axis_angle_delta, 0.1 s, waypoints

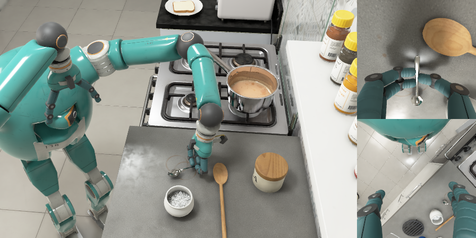R 304 16 265, 0 0 -100, 0 100 0, 126, tips 0 -75 146, 12 74 147, -12 74 147. L 552 275 15, -6 -15 -99, 92 -38 0, 2, tips 0 11 129, 12 -9 130, -12 -8 130. Camera 1072 -228 994, -53 44 -72, 64 77 0

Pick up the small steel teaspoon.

right position: 0.0 0.0 0.0
left position: 0.0 0.0 0.9; rotation: -0.21 0.06 -0.98 0.5; gripper: 0.1; thumb: 0.0 0.0 -0.1; index: 0.0 0.0 0.1; middle: 0.0 0.0 -0.1
